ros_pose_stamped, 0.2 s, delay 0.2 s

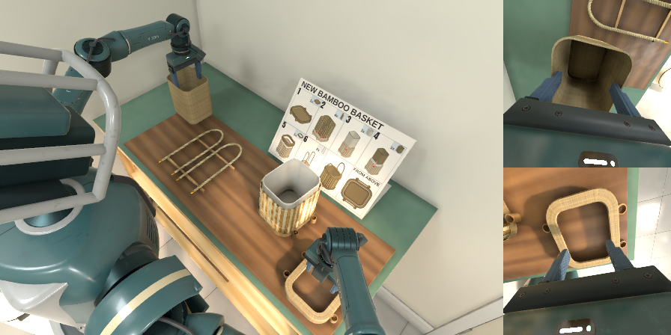R 400 -324 94, -1 1 -100, 0 -100 -1, 68. L 584 466 202, -1 0 -100, -100 2 1, 89. Base. Camera 75 -399 901, 43 45 -78, 72 -70 0
right_pose: {position: {x: 0.4004, y: -0.3238, z: 0.0936}, orientation: {x: -1.000, y: -0.001, z: 0.004, w: 0.003}}
right_gripper: {position: 0.0677}
left_pose: {position: {x: 0.5837, y: 0.4658, z: 0.2024}, orientation: {x: 0.698, y: -0.716, z: -0.003, w: 0.001}}
left_gripper: {position: 0.0891}
base: {forward: 0.0000, left: 0.0000, turn_left: 0.000}

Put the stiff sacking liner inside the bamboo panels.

right_pose: {position: {x: 0.4003, y: -0.3240, z: 0.0936}, orientation: {x: -1.000, y: -0.001, z: 0.004, w: 0.003}}
left_pose: {position: {x: 0.5675, y: 0.3786, z: 0.2369}, orientation: {x: 0.604, y: -0.797, z: -0.003, w: 0.000}}
left_gripper: {position: 0.0945}
base: {forward: 0.0000, left: -0.0001, turn_left: 0.000}
